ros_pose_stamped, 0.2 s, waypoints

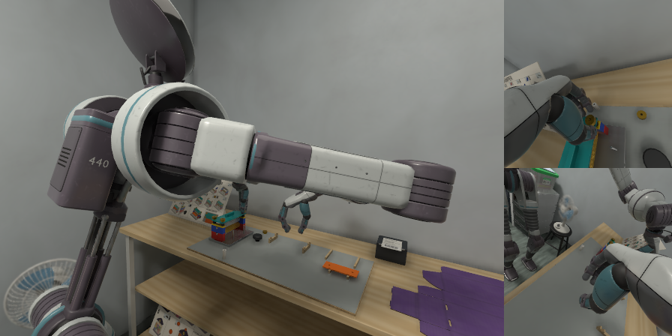R 594 -135 177, 0 0 -100, -38 93 0, 31, tips 21 32 153, 34 83 155, 9 84 154. L 702 256 142, 1 -2 -100, -73 -68 1, 31, tips 21 -32 154, 34 -84 155, 9 -84 154. Camera -242 -659 550, 73 67 -14, 68 -73 4
right_pose: {position: {x: 0.5938, y: -0.1352, z: 0.1771}, orientation: {x: -0.192, y: 0.981, z: 0.000, w: 0.001}}
right_gripper: {position: 0.0308}
right_thumb: {thumb_x: 0.0214, thumb_y: 0.0321, thumb_z: 0.1530}
right_index: {index_x: 0.0338, index_y: 0.0831, index_z: 0.1546}
right_middle: {middle_x: 0.0092, middle_y: 0.0835, middle_z: 0.1543}
left_pose: {position: {x: 0.7015, y: 0.2563, z: 0.1420}, orientation: {x: 0.918, y: -0.398, z: 0.006, w: 0.006}}
left_gripper: {position: 0.0310}
left_thumb: {thumb_x: 0.0215, thumb_y: -0.0323, thumb_z: 0.1536}
left_index: {index_x: 0.0341, index_y: -0.0836, index_z: 0.1548}
left_middle: {middle_x: 0.0091, middle_y: -0.0837, middle_z: 0.1543}

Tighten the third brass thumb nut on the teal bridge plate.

right_pose: {position: {x: 0.5936, y: -0.1352, z: 0.1768}, orientation: {x: -0.192, y: 0.981, z: 0.001, w: 0.001}}
right_gripper: {position: 0.0312}
right_thumb: {thumb_x: 0.0220, thumb_y: 0.0319, thumb_z: 0.1530}
left_pose: {position: {x: 0.7008, y: 0.2547, z: 0.1400}, orientation: {x: 0.959, y: -0.283, z: 0.002, w: -0.006}}
left_gripper: {position: 0.0306}
left_thumb: {thumb_x: 0.0214, thumb_y: -0.0326, thumb_z: 0.1535}
left_index: {index_x: 0.0341, index_y: -0.0844, index_z: 0.1546}
left_middle: {middle_x: 0.0091, middle_y: -0.0837, middle_z: 0.1545}
